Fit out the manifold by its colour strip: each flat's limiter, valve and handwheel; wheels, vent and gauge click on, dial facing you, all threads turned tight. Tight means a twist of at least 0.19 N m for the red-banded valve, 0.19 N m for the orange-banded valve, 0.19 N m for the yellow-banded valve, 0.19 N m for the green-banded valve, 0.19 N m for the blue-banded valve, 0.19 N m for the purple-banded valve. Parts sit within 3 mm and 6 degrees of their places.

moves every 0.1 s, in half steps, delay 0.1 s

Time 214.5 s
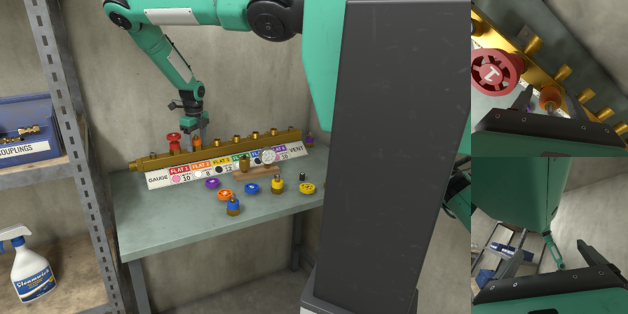C526 R577565418425440527558460571110e600583313 L459627530500600499557500582070e432502474

hold
L500486497
L501466496
L501442496501498501500
L503422494501494499500
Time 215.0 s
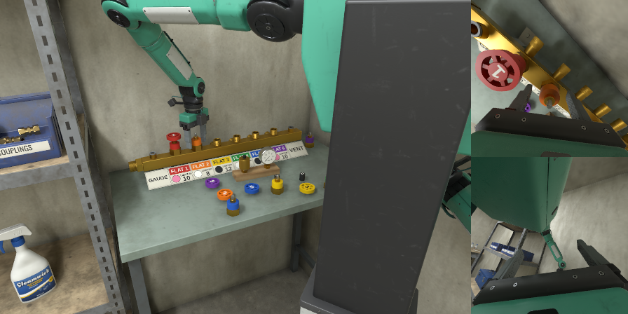C526 R577565418425440527558460571110e600583313 L459623530500600499557501582070e432500473

L513422473500486500500
L529444442500476500500
L545478421500470500500
L549512411500468500500
L548536409500466500500
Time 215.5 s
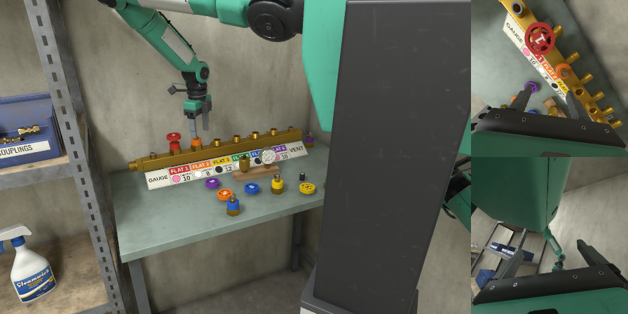C526 R577565418425440527558460571110e600583313 L466610517500600500540501592070e428489464

L546550414499466499500
L546556416499468499500
L546558416500468500500
L545562418500466500500
L542566421500466500500
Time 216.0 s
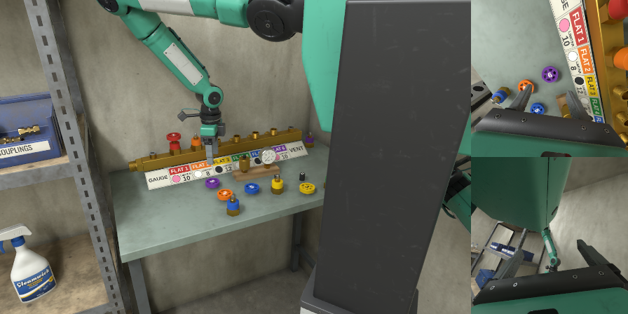C526 R577565418425440527558460571110e600583313 L476622497500600499514501599070e430492468

L538562431500470500500
L532556442500474500500
L524548456500478500500
L515538470500484500500
L508522483500490500500
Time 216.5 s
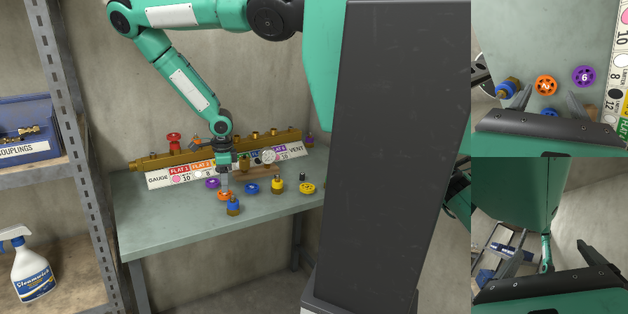C526 R577565418425440527558460571110e600583313 L485639480500600499488501599070e433507476

L503508494
L501500499
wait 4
L500498500
hold
hold
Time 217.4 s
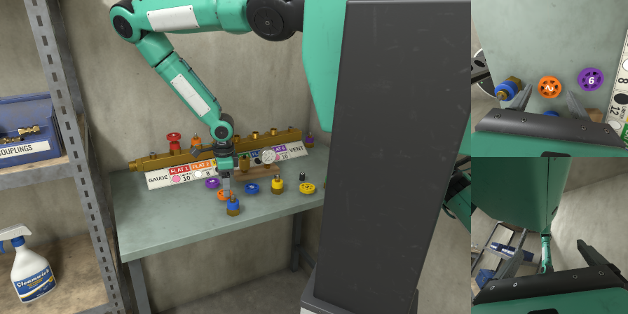C526 R577565418425440527558460571110e600583313 L486642478500600499484501599070e434510477

L501502499
L501518499
L501532496
L501532496
L501522499
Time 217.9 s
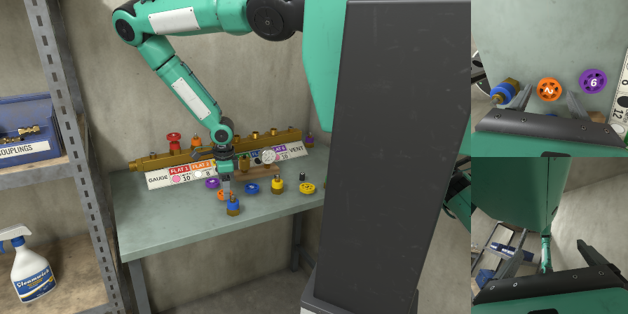C526 R577565418425440527558460571110e600583313 L486646478500600499484501599070e435513478

L501510499
hold
hold
hold
L500498500500500500460
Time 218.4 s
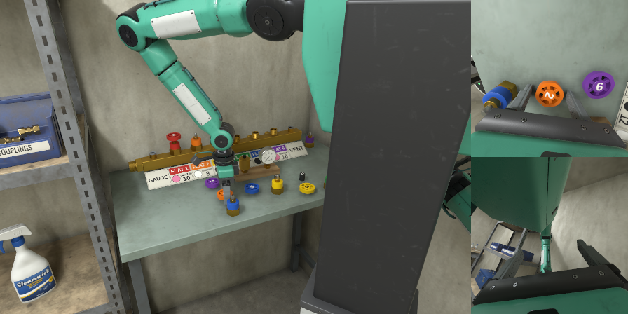C526 R577565418425440527558460571110e600583313 L486649478500600499483501599070e436516479

L500498500500500500460
L501498499500500500460
L501498499500500500490
L501488499500500500490
L500472500500500500490
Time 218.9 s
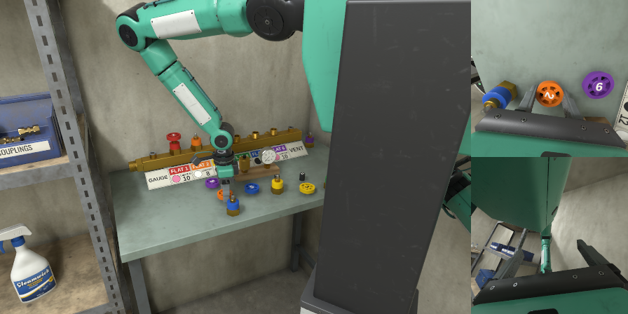C526 R577565418425440527558460571110e600583313 L486649478500600499484501599049e436516479

L494456509500498500500
L485442527500494500500
L476434544500490500500
L469432557500488500500
L468432564500488500500
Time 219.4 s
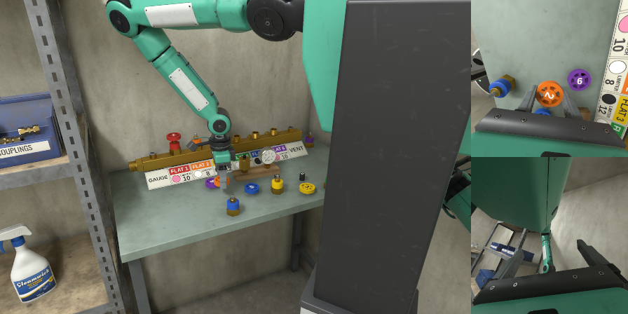C526 R577565418425440527558460571110e600583313 L483637484500600499480501598049e433504475

L465432567501488501500e483450463
L463434568501488501500e484462462
L463436568500488500500e489464469
L462440569500488500500e491474475
L463442571500488500500e493480479
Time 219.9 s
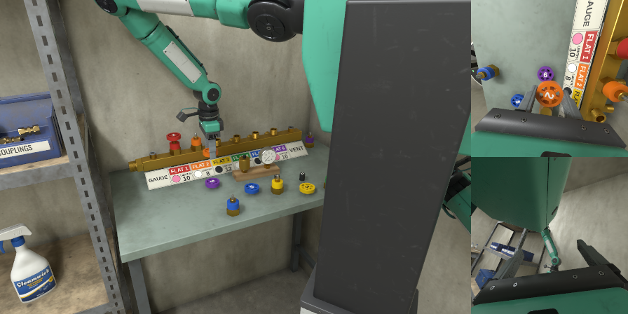C526 R577565418425440527558460571110e600583313 L473619503500600499469501595049e429492466

L462444575500488500500
L459450575500488500500
L462460572501488501500
L466478562501490501500
L476498547501492501500
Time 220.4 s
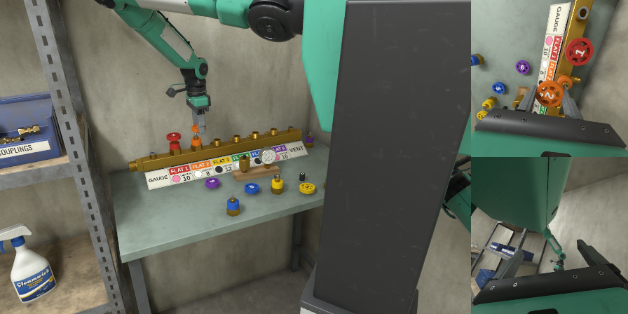C526 R577565418425440527558460571110e600583313 L463606523500600499458501591049e428489463

L486516528
L494518511500496500500
hold
L500500497
hold
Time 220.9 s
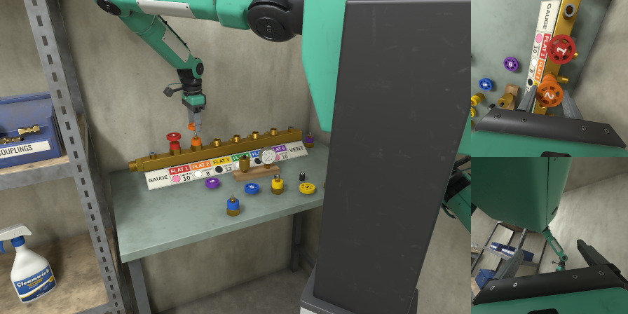C526 R577565418425440527558460571110e600583313 L459609530500600499454501589049e429493466

hold
hold
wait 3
L503506497
L503516497
L503520497
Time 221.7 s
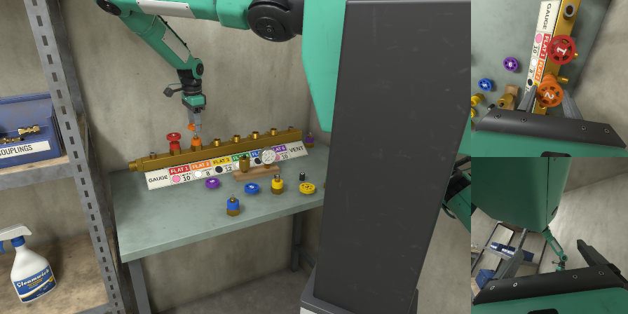C526 R577565418425440527558460571110e600583313 L459609530500600499454501589049e429493467

L503520497
L501522499
L503522497
L503524497
L503528497
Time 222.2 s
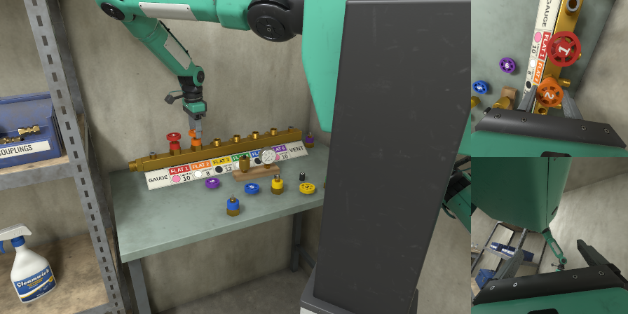C526 R577565418425440527558460571110e600583313 L459615530500600499454501589049e430496469

L501534496500500500500
L501536496
L501538496
hold
hold
L501514496
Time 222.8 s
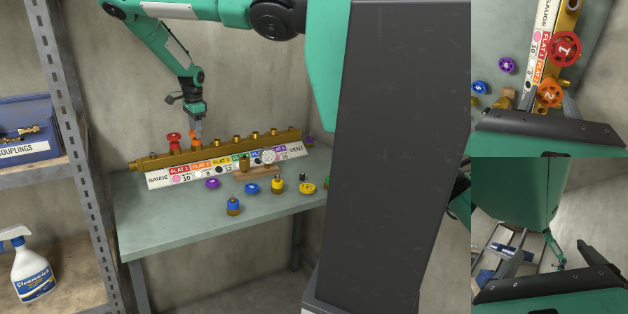C526 R578565417425439527558460571110e600583313 L459615530500600500454500589049e430496470

L501496496
L501492496
hold
hold
hold
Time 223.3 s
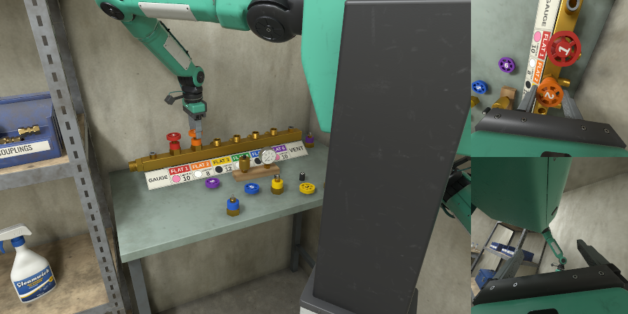C526 R577565418425440527558460571110e600583313 L459615530500600500454500589049e430496469

L501496496500500500500
hold
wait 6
L500496497500500500515
hold
hold
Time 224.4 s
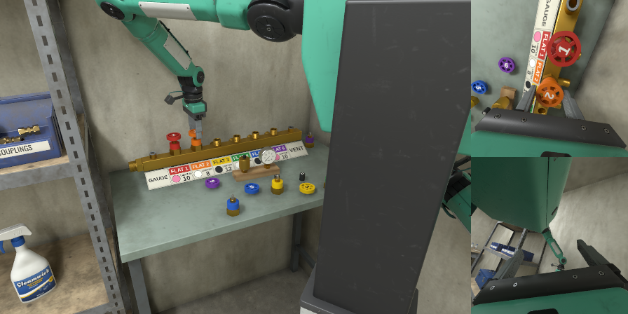C526 R577565418425440527558460571110e600583313 L459615530500600500454500589063e430496469

L503498497
hold
L501486499
L503462497
L520448491500508500500
L547448479500520500500
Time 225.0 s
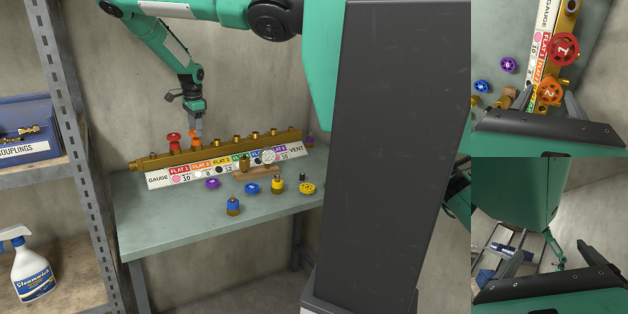C526 R577565418425440527558460571110e600583313 L459611530500600500454500589064e429494468

L572456470500530500500
L590468466499536501500
L597478464499538501500
L600486461499538499500
L600494459499536499500
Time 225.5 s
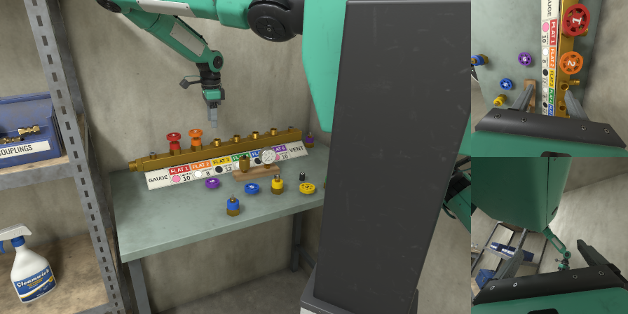C526 R577565418425440527558460571110e600583313 L478601523499600500480500598064e429492466

L600502461500536500500
L600510461500538500500
L599518463500538500500
L596528463500538500500
L592538464500536500500
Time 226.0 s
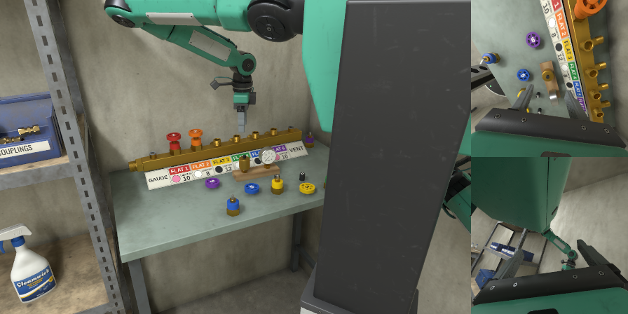C526 R577565418425440527558460571110e600583313 L505603513499600499515501599064e433502476

L585552466499536499500
L575566470499536499500e547570549
L562578474500538500500e550570544
L551586480501538499500
L535588484501534499500
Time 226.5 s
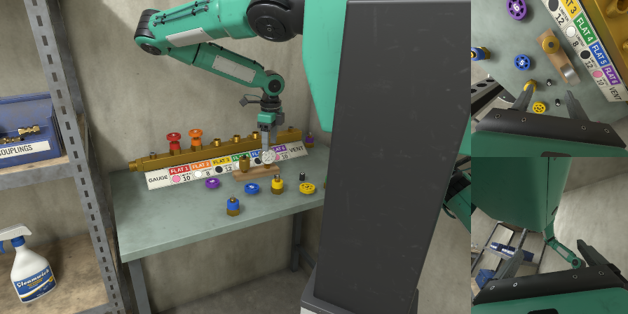C526 R577565418425440527558460571110e600583313 L526619505500600499548501588064e445522489

L521580490501530499500
L510566493500524500500
L504548496500518500500
L503528497500512500500
hold
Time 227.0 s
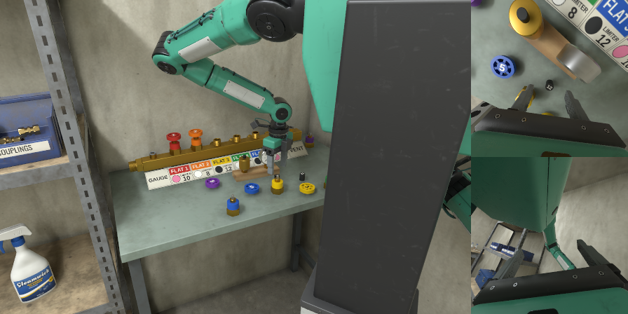C526 R577565418425440527558460571110e600583313 L532639503500600499569501573064e453535493

L500500497
hold
L500498497501500501478
L501506499
L503520497
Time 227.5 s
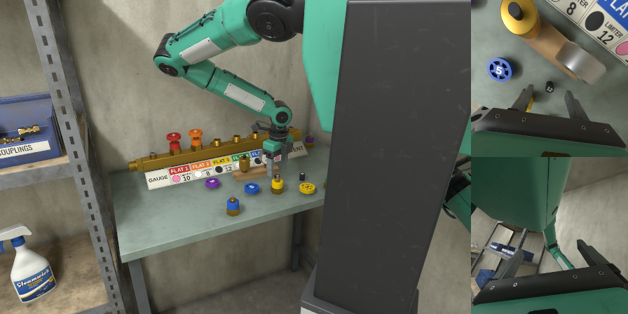C526 R577565418425440527558460571110e600583313 L532641503500600499571501571054e454536493

L503524497
L503518497
L501510499
hold
hold
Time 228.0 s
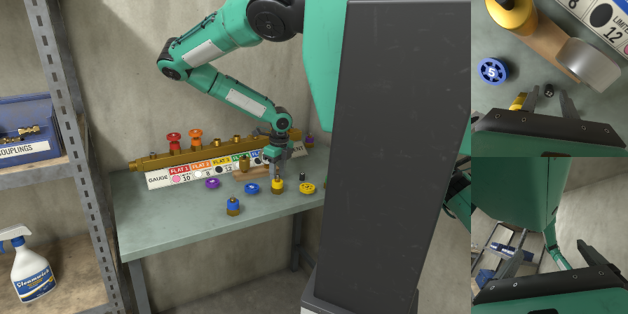C526 R577565418425440527558460571110e600583313 L532646503499600499571501571042e456539493

L501498496501500499473
hold
hold
hold
hold
L501486499500498500496
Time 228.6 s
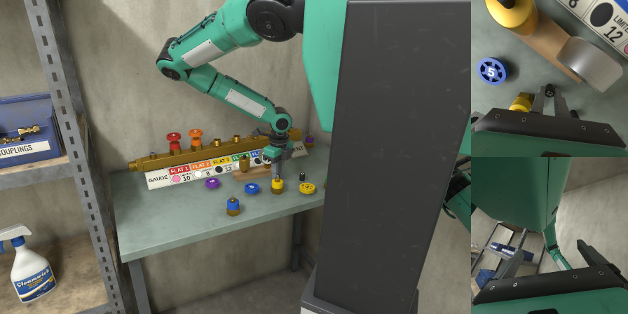C526 R577565418425440527558460571110e600583313 L532646502500600500571500571019e455539493

L500468497500496500500
L499446499500488500500
L497428500500476500500
L490416504500468500500
L483412509500466500500
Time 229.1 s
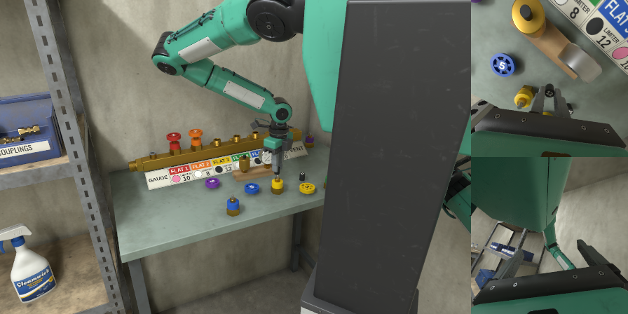C526 R577565418425440527558460571110e600583313 L532636503500600500563500577019e452534492

L475416514500464500500
L466420520499464501500
L456428527499464501500
L446440531500464500500
L436450538500464500500
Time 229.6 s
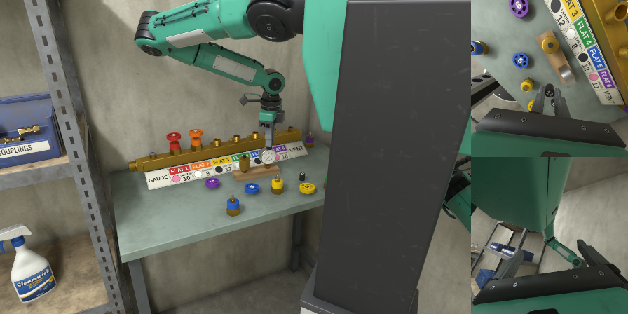C526 R577565418425440527558460571110e600583313 L524614508500600499534501594019e443519487

L431464541500464500500
L428476544500464500500
L427486546500464500500
L427496546501466501500
L427504546501466501500
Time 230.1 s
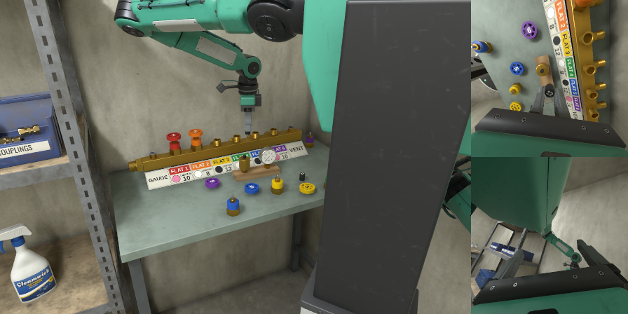C526 R577565418425440527558460571110e600583313 L505606520500600499501501600019e435506479

L427510546500464500500
L425516547500464500500
L432522543503466500500
L442526536501470501500
L456526527500474500500
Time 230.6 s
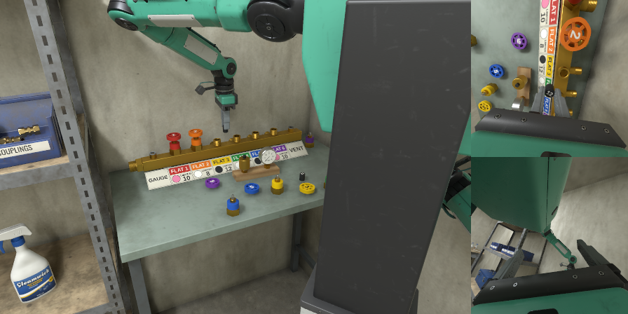C526 R577565418425440527558460571110e600583313 L485610533500600499468501595019e433502476

L470524518500480500500
L483516509501488501500
hold
hold
hold
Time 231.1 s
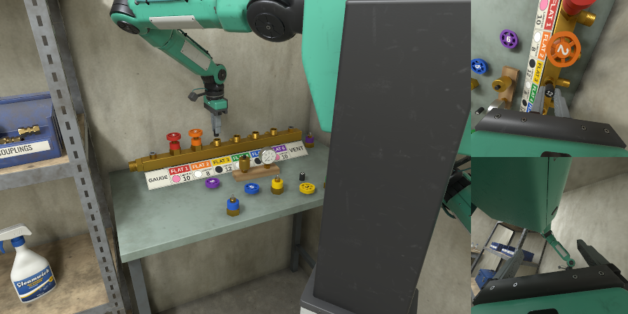C526 R577565418425440527558460571110e600583313 L478615538500600499454501589019e434505477

L500498497
L500500497
L503510497
L504518499
L503522497
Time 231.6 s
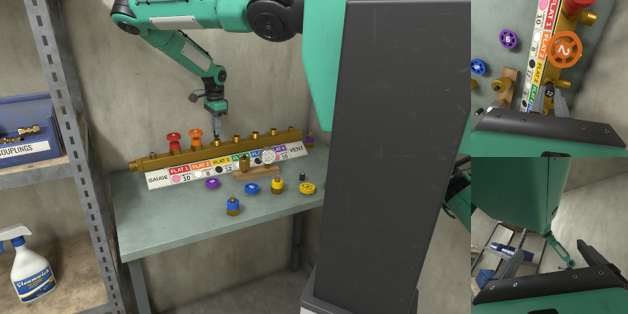C526 R577565418425440527558460571110e600583313 L478617538500600499454501589019e434505478

L503520497
L501518499
L500516497
hold
hold
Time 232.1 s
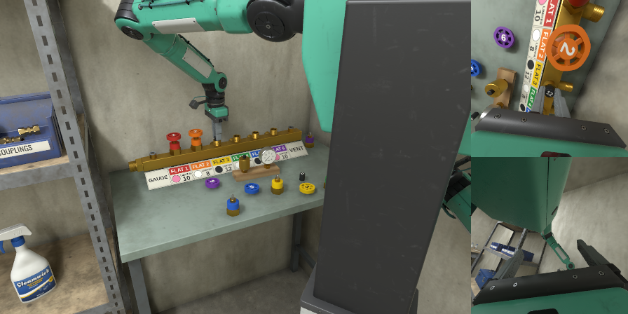C526 R577565418425440527558460571110e600583313 L478622538500600499454501589019e436508479

L501498499500500500540
L501498499500500500540
L500498497500500500531
hold
hold
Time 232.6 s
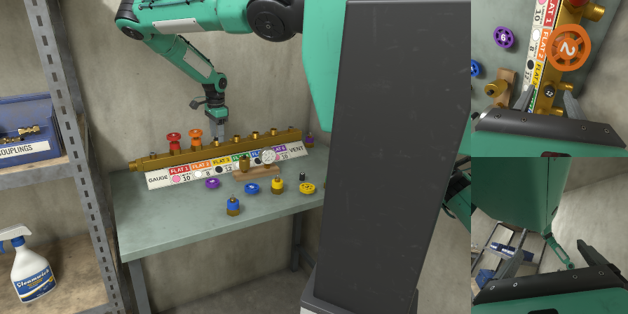C526 R577565418425440527558460571110e600583313 L478623538500600499454501589060e436509479

L503484497500498500500
L506466494500496500500
L517460483500486500500
L535466465500472500500
L549476450500464500500
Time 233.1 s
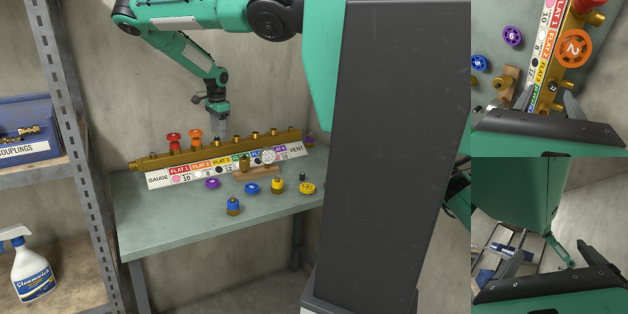C526 R577565418425440527558460571110e600583313 L480617536500600499447501585060e435506478

L555488445500462500500
L555496445500464500500
L555500445500464500500
L554504446500462500500
L555506445500462500500
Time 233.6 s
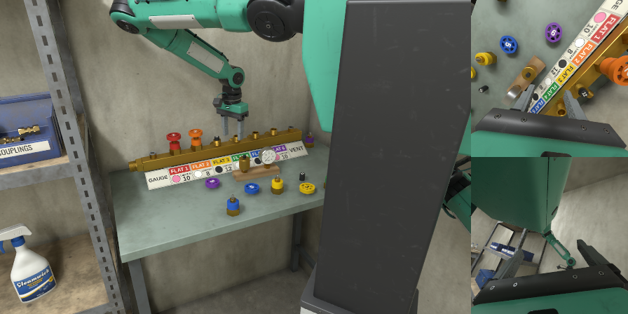C526 R577565418425440527558460571110e600583313 L495615522500600499421500562060e434505477

L556508443501462499500
L555510445501462499500
L554512446500462500500
L555512447499462499500
L555514447499462499500e517532520
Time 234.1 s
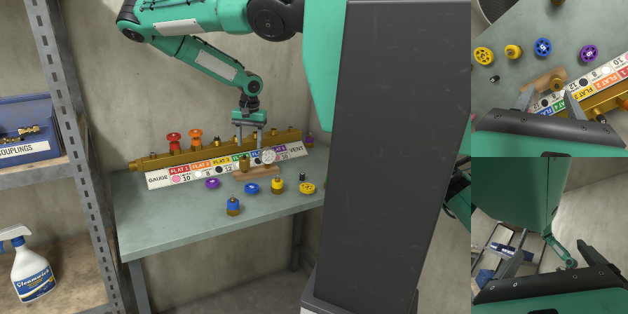C526 R577565418425440527558460571110e600583313 L509618507500600500405500531060e436510480

L554516446500462500500e521532524
L555518447500464500500
L552522447500464500500
L549526450500462500500
L548528452500464500500
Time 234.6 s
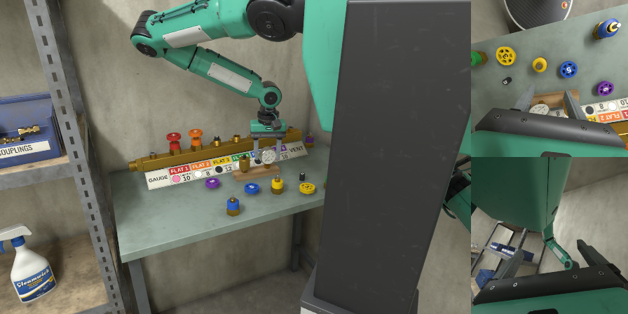C526 R577565418425440527558460571110e600583313 L523623494500600500400500496060e442521486

L538532462500468500500
L525532474500474500500
L514522486500484500500
hold
hold
